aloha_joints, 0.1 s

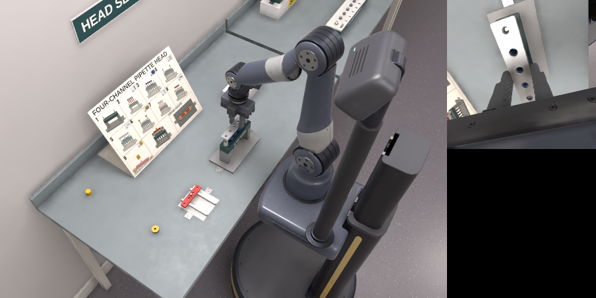R joints 8 16 112 0 52 -97, 374 -42 158, 0 0 -100, -100 0 0, 29. Torso joints 549. Base. Camera -111 793 1262, 33 -51 -79, -84 -55 1
[0.135, 0.275, 1.962, -0.001, 0.901, -1.702, 0.26, 0.549, 0.000, 0.000, 0.000]

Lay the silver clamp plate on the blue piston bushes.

[0.133, 0.295, 1.971, -0.001, 0.872, -1.698, 0.00, 0.549, 0.000, 0.000, 0.000]
